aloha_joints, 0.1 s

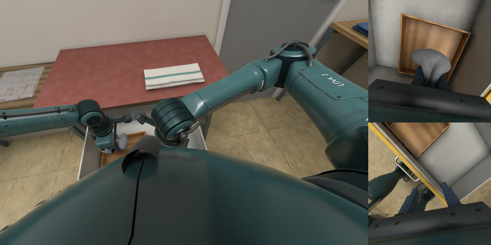R joints 77 20 -97 129 -115 86 50, 281 -5 250, 13 10 -99, 87 -49 6, 55. L joints 79 44 -112 105 73 -64 -23, 405 195 134, 0 0 -100, -100 -1 0, 21. Torso joints 363. Base. Camera 99 -15 673, 55 -12 -83, -21 -98 0
[1.379, 0.765, -1.958, 1.826, 1.283, -1.116, -0.408, 0.19, 1.352, 0.341, -1.686, 2.254, -2.004, 1.507, 0.873, 0.50, 0.363, 0.000, 0.000, 0.000]

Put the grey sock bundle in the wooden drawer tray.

[1.274, 0.698, -2.007, 1.691, 1.214, -0.997, -0.414, 0.11, 1.397, 0.564, -1.602, 2.286, -1.918, 1.468, 0.815, 0.50, 0.363, 0.000, 0.000, 0.000]
